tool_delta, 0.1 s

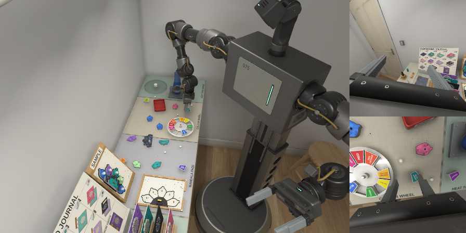R 71 1113 1283, -10 99 12, 2 -12 99, 52. L 221 610 292, -92 15 -37, -27 44 86, 110. Base. Camera 1199, 0 69 73, 100 0 0

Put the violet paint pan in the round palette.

R482560505490502484500 L500500501 B500500500
